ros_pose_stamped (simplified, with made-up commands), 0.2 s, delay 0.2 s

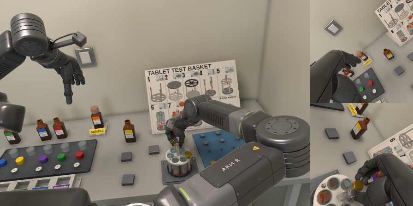R 520 -295 111, 0 0 -100, 78 62 0, 19, tips 15 29 125, 24 64 126, 6 63 125, -11 43 56, -22 42 51. L 437 -12 407, 0 0 -100, -100 0 0, 96, tips 15 12 123, 21 -106 124, 4 -106 125, -13 -107 122, -28 -104 102. Base. Camera -198 -300 721, 85 8 -51, 2 -99 -11
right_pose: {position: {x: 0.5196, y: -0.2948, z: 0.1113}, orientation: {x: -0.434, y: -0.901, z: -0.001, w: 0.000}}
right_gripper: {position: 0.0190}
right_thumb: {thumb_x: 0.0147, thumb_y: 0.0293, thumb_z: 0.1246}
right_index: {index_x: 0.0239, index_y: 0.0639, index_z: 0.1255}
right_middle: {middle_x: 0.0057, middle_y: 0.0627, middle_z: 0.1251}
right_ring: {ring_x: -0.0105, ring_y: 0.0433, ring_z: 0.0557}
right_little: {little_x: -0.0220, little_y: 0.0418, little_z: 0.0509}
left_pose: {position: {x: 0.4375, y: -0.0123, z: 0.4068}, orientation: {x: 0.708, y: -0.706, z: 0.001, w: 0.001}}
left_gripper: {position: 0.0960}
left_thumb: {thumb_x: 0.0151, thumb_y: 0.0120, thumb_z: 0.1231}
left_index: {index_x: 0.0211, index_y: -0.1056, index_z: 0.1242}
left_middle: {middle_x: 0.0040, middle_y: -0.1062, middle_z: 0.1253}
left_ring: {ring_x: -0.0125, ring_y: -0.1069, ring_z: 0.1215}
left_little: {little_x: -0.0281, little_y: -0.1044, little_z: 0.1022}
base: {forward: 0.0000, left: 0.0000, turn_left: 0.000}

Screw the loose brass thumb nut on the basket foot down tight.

right_pose: {position: {x: 0.5199, y: -0.2953, z: 0.1118}, orientation: {x: -0.114, y: -0.994, z: 0.002, w: 0.000}}
right_gripper: {position: 0.0223}
right_thumb: {thumb_x: 0.0148, thumb_y: 0.0284, thumb_z: 0.1245}
right_index: {index_x: 0.0239, index_y: 0.0659, index_z: 0.1255}
right_middle: {middle_x: 0.0057, middle_y: 0.0641, middle_z: 0.1249}
right_ring: {ring_x: -0.0107, ring_y: 0.0437, ring_z: 0.0554}
right_little: {little_x: -0.0214, little_y: 0.0411, little_z: 0.0512}
left_pose: {position: {x: 0.4373, y: -0.0120, z: 0.4068}, orientation: {x: 0.708, y: -0.706, z: 0.001, w: 0.001}}
base: {forward: 0.0000, left: 0.0002, turn_left: 0.000}
